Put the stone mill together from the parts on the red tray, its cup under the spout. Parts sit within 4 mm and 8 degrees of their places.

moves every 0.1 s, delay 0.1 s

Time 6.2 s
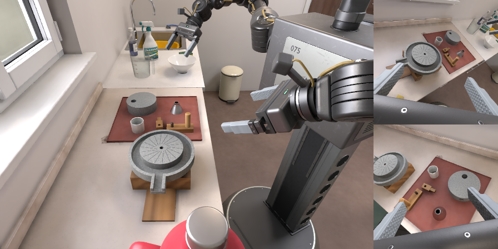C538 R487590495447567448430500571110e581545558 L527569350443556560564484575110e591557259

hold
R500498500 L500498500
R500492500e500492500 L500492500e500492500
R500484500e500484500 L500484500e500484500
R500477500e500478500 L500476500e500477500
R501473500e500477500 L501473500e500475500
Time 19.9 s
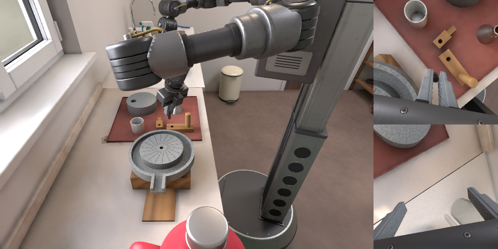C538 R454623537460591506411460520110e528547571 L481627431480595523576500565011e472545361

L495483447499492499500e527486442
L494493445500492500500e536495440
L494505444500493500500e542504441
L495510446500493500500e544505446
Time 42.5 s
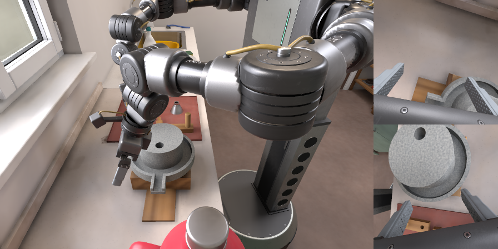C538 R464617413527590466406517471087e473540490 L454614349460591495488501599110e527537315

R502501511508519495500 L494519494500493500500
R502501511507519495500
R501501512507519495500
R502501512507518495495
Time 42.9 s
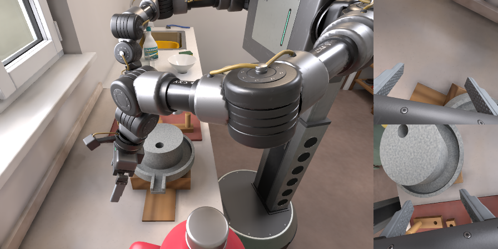C538 R464618417525592469403526499083e473541494 L450623345461592491477500597110e525543318

R502502511507518496500
R502503510507519496500
R501503510507519496500e500500507
R501503511507519496492e500497507
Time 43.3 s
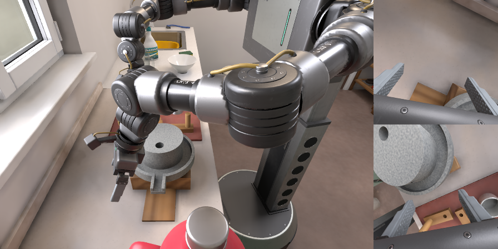C538 R465619422522593471409530527078e473543497 L450623345461592491477500597110e525543318

R501503511507519496500e499497505
R501504510507519496500e500497505
R501504509506519497500e499496505 Le499498501
R501505510506519497500e500498507
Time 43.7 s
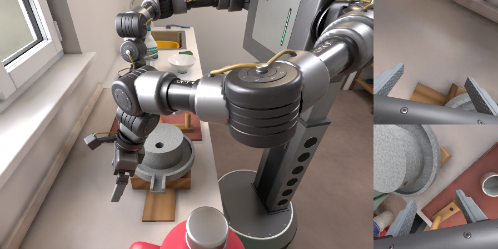C538 R465620426521595475421531553070e472542499 L450623345461592491477500597110e525543318

R501505510506520497500
R502507510506520497500e499501504
R501505509506519497500e501497505
R501506509506519497500e501498505
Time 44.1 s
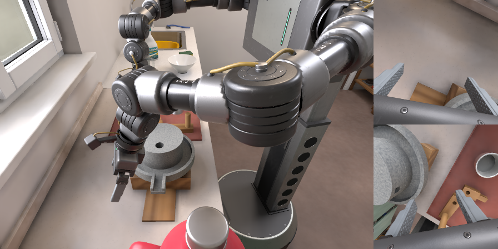C538 R466623430518596477440529575070e472542502 L450623346461592490477500597110e525542318

R501506509506520497500 L500500500
R501507509506520498500
R501507509505520498500
R501508508505519498500e500498502
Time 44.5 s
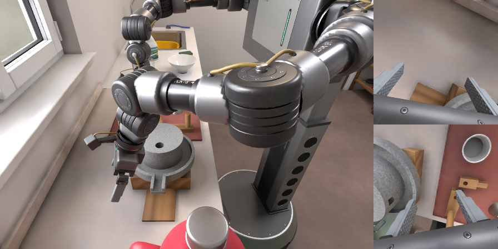C538 R466625434516597481465524590070e472542503 L450623345461592491477500597110e525543318

R501507508505519498500e500497502
R501507508505520498500e500500502 L500500500
R502509509505520498500e500507503
R501509509505520499500
